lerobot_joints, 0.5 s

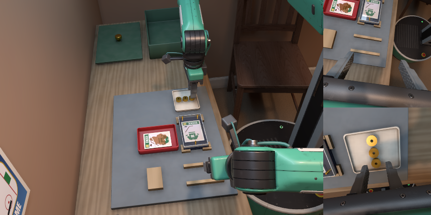R joints 60 16 -88 98 -121 87 83, 486 20 858, 2 0 -100, -2 -100 0, 34. L joints 23 72 -30 97 -70 80 -83, 494 425 977, -3 -61 -79, -100 6 -1, 90. Torso joints 727. Camera 680 830 1603, -7 -71 -70, -99 15 -6
{"right_j1.pos": 59.8, "right_j2.pos": 16.5, "right_j3.pos": -87.8, "right_j4.pos": 98.0, "right_j5.pos": -120.9, "right_j6.pos": 87.5, "right_j7.pos": 83.0, "right_grip.pos": 31, "left_j1.pos": 22.8, "left_j2.pos": 72.4, "left_j3.pos": -29.7, "left_j4.pos": 96.9, "left_j5.pos": -69.7, "left_j6.pos": 79.6, "left_j7.pos": -83.2, "left_grip.pos": 82, "t1.pos": 727.3}

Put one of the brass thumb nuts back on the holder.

{"right_j1.pos": 58.7, "right_j2.pos": 15.9, "right_j3.pos": -87.8, "right_j4.pos": 96.0, "right_j5.pos": -121.0, "right_j6.pos": 86.9, "right_j7.pos": 83.9, "right_grip.pos": 31, "left_j1.pos": 22.8, "left_j2.pos": 72.4, "left_j3.pos": -29.7, "left_j4.pos": 96.9, "left_j5.pos": -69.7, "left_j6.pos": 79.6, "left_j7.pos": -83.2, "left_grip.pos": 82, "t1.pos": 727.2}
